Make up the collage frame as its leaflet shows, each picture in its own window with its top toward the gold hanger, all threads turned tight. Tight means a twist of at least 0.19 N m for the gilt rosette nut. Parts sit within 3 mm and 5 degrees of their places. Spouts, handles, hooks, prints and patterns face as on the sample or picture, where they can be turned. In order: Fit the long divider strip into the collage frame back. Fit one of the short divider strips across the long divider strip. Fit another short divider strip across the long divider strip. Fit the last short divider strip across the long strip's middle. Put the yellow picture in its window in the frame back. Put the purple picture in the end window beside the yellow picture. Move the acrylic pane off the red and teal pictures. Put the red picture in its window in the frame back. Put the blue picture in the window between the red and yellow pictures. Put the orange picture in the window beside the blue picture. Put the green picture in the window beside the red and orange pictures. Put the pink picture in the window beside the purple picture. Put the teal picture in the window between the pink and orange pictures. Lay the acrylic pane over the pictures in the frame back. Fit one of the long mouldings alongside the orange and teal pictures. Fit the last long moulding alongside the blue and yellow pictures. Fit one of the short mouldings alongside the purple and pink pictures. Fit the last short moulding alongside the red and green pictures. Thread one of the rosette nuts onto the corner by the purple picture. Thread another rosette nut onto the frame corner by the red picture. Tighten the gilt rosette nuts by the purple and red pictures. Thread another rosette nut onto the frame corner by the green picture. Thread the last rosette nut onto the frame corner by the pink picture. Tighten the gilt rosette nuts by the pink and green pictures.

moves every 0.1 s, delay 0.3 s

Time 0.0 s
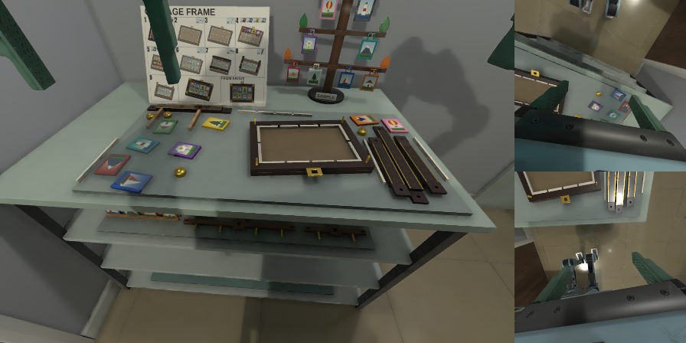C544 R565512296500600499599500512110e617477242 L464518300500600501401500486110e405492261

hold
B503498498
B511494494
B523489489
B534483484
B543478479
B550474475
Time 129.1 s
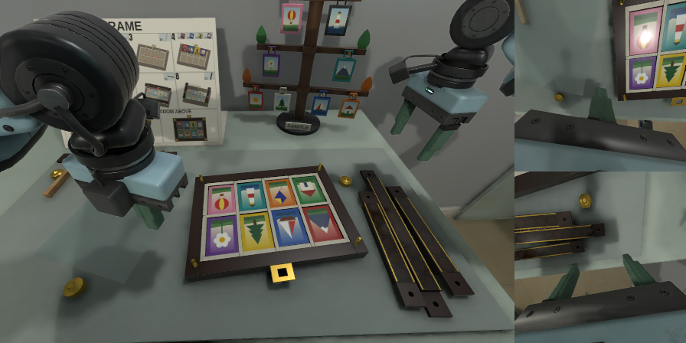C544 R579563337500600500487500599079e624531278 L462567291492600502598508480000e394519268

B503537497
B503535497
B503532497
B503529498
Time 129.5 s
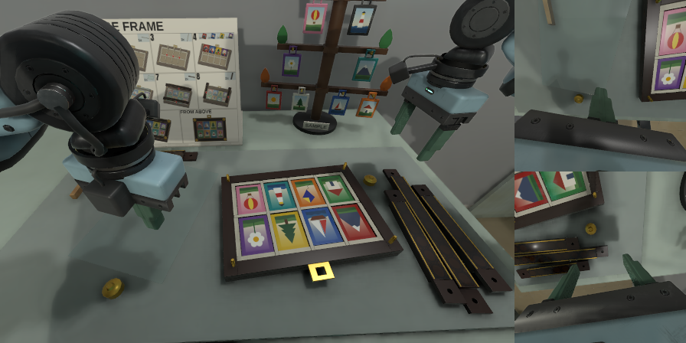C544 R579563337500600500487500599079e622531278 L462567291492600502598508480000e392519268

B503526498
B502523498
B501519498
B501514499
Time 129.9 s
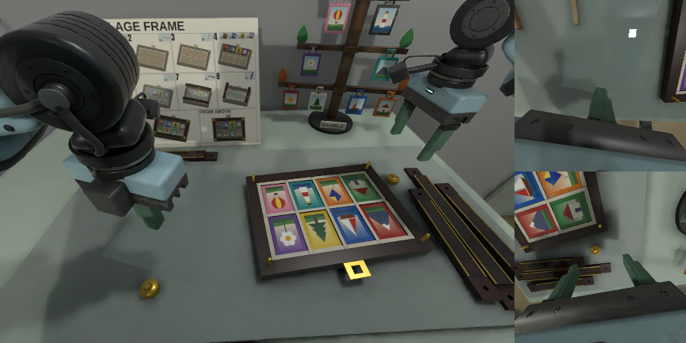C544 R579563337500600500487500599079e623531278 L462567292492600502598508480000e393519268

B501509499
hold
hold
hold
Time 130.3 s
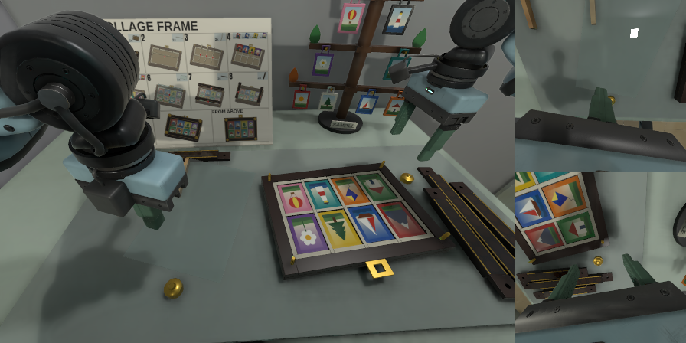C544 R579563337500600500487500599079e624531278 L462567292492600502598508480000e394519268

hold
hold
R486501502500508500460 L497503488
R471502503499517500460 L495508475
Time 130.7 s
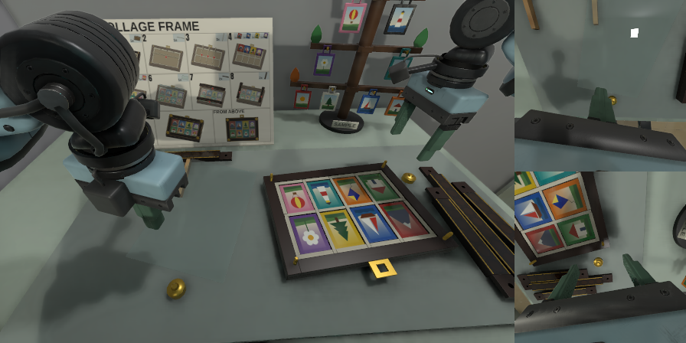C544 R579563337500600500487500599079e624531278 L462567292492600502598508480000e394519268

R456503505499525500460 L492516467
R446504506499531501460e469497524 L492524467
R441506507499534501460e465496524 L495529479
R441505507498535501473e462497523 L498528493
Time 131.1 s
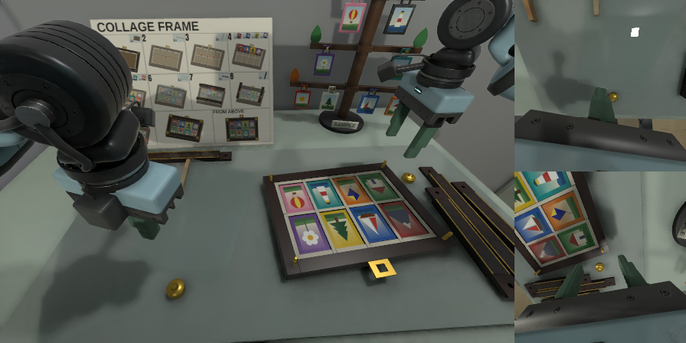C544 R571564338500600499504501600049e618530284 L461569285492600502598508480000e390521266

R441505507498535502500e459498522 L500518499
R440504507499535502500e458499519
R440505506499535502500e456499517
R441506506499535502500e454499515
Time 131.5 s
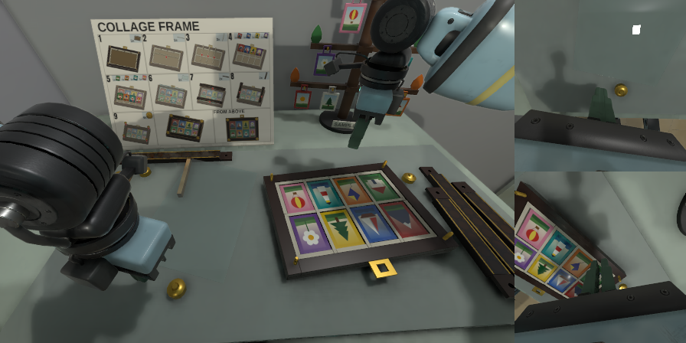C544 R543566341498600497557504582000e601529294 L459581277492600502598508480000e388526265

R441505507500536501500e453497511
R441504507500536502500
R441505507500535502500
R443506507500534502500
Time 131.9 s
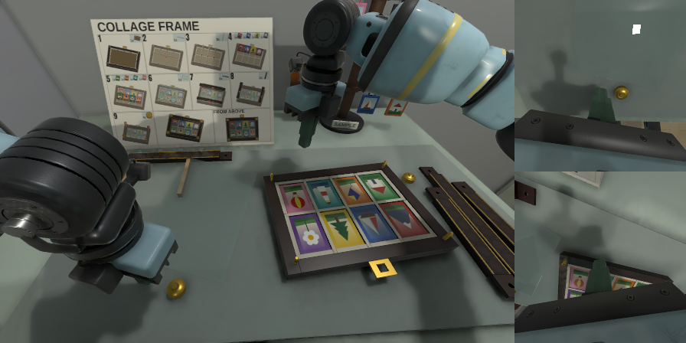C544 R520568343495600497587506548000e581528300 L459581277492600502598508480000e388526265

R448511505500531502500
R458517504501525502500
R477525503501514501500e479508499
R493528502
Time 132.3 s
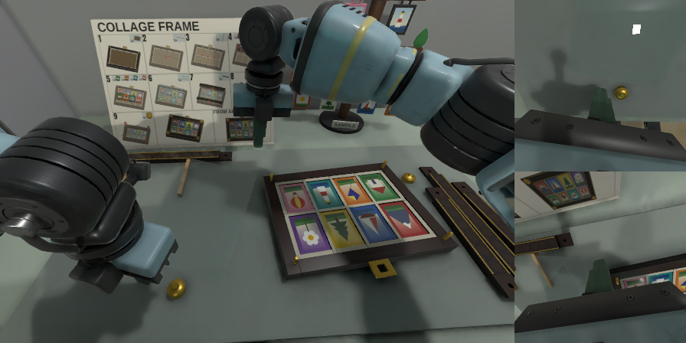C544 R495571346492600500600508498000e558529301 L459581277492600502598508480000e388526265

R500519501500501501500
hold
hold
hold
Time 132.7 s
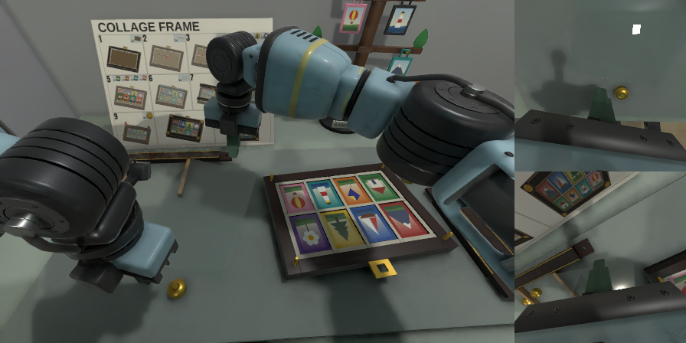C544 R486581347492600502598508480000e553534301 L459581277492600502598508480000e388526265

hold
hold
hold
R502505500 L501506504500500501500
R503511500 L503510507
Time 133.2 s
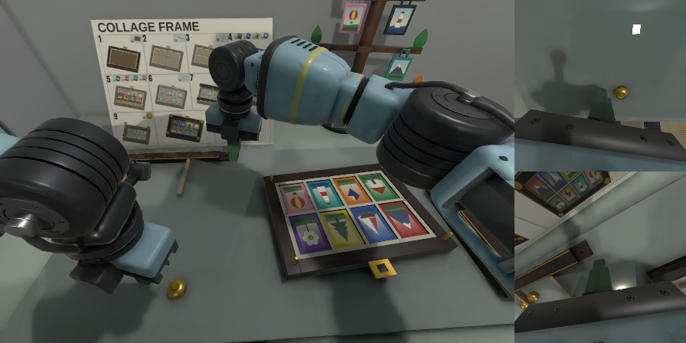C544 R486582347491600502598509480000e553534301 L459581277492600502598508480000e388526265

R503514501 L503508506
R502512500
R501507499
hold
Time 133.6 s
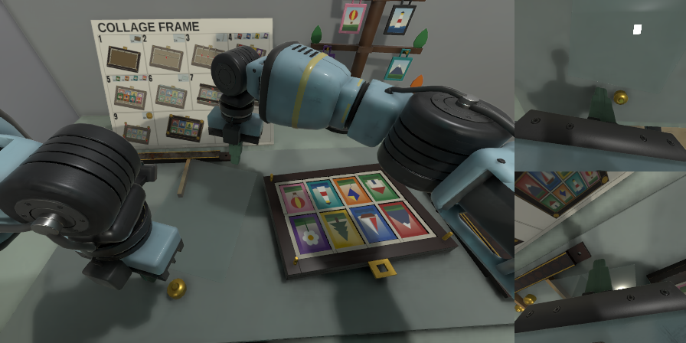C544 R487585347491600502598509480000e554536301 L460584279491600501598509480000e389528267

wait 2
R501503500 L500502500
R501505500 L500505500
R501507500 L500506500500499500500
R500500500 L500498501500500500500
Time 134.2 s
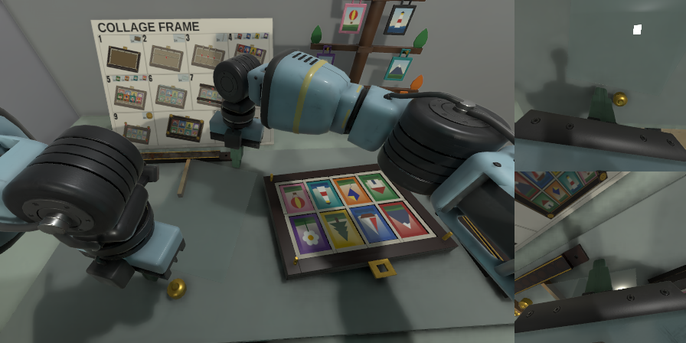C544 R487587347491600502598509480000e555537301 L460585279491600502598509480000e389528267

hold
hold
hold
hold
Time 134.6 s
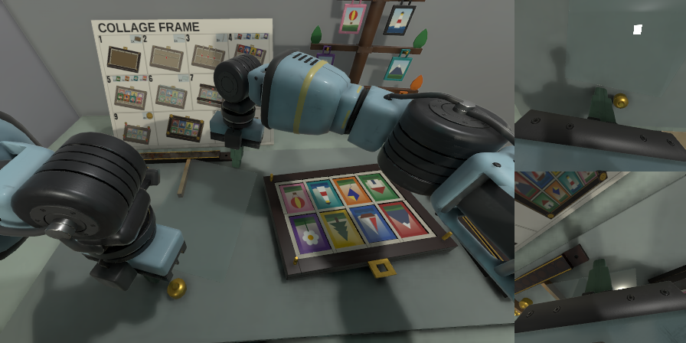C544 R487587347491600502598509480000e555537301 L460585279491600502598509480000e389528267

hold
R501500501 L500501500
L500503499
L500505499
L500504500
L500503500500499500500
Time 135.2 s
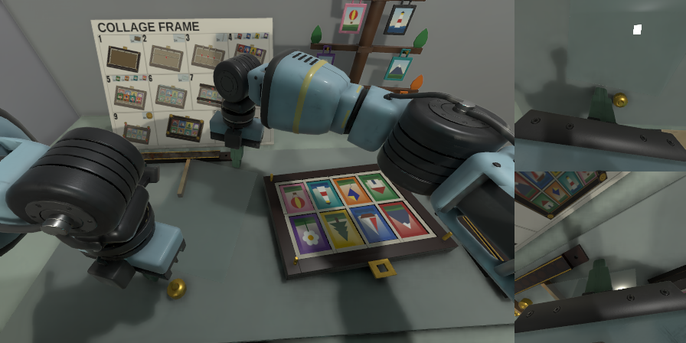C544 R487587347491600502598509480000e555537301 L460585279491600502598509480000e389529267

hold
hold
R500500499 L501500501
R500500498 L501500503
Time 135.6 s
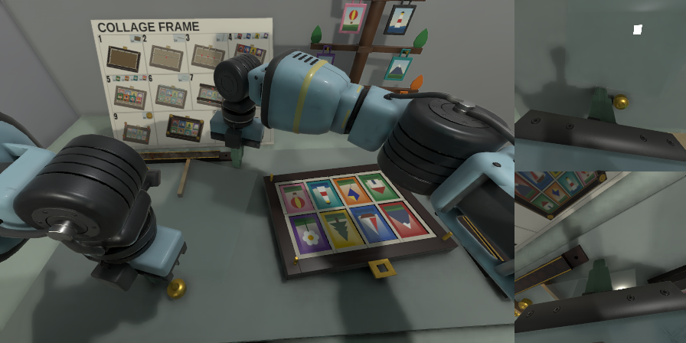C544 R487587347491600502598509480000e555537301 L460587279491600501598509481000e389529267

R499501496 L501500504501500500500
R499501494 L501500505
R498501493499500500500 L502500505502500500500
L501500504
hold
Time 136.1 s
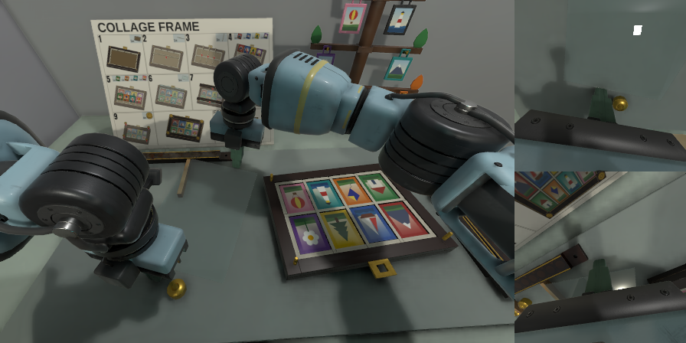C544 R487587346491600502598509480000e556537301 L460587280491600502598509481000e390529267

hold
R498488497498499498500 L501488503500500497500
R499476497497500496500 L501477503500501495500
R501467496498501495500 L502470503500502494500
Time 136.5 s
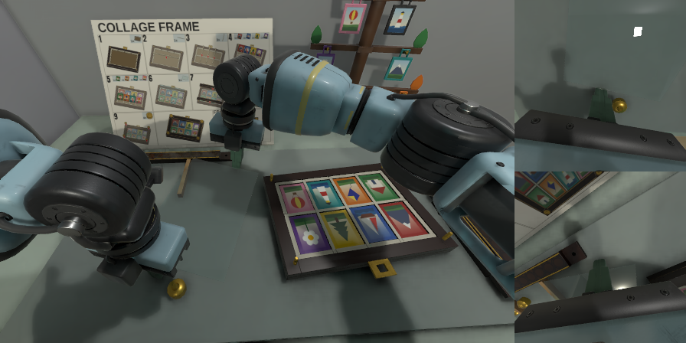C544 R488587345491600502597509479000e556537301 L460587281490600503598510481000e390529268

R508469494498503495500 L504471503500503494500
R522479492498507497500 L509480506500508496500
R536490490498512499500e540492503 L514490509501512498500e509494506
R544496488499514500500 L518496511501515499500
